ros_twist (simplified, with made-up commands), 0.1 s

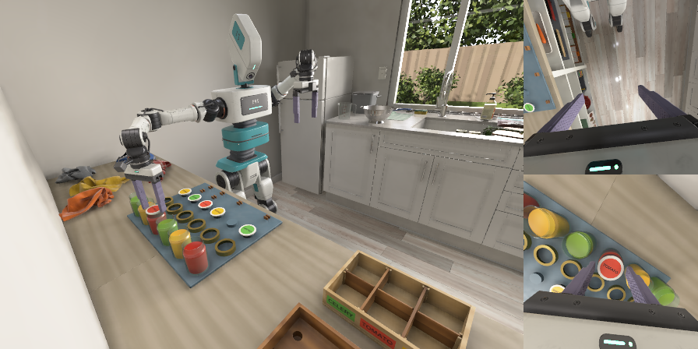R 321 -704 977, 0 0 -100, -91 -41 0, 73. L 471 22 1181, 0 0 -100, 0 100 0, 128. Base. Camera 1150 -921 1419, -67 62 -42, 70 71 -7

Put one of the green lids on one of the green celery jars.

right_twist: {linear: {x: -0.006, y: 0.014, z: 0.080}, angular: {x: 0.00, y: 0.00, z: 0.00}}
right_gripper: {position: 0.073}
left_twist: {linear: {x: 0.000, y: 0.000, z: 0.000}, angular: {x: 0.00, y: 0.00, z: 0.00}}
left_gripper: {position: 0.128}
cmd_vel: {linear: {x: 0.000, y: 0.000}, angular: {z: 0.00}}
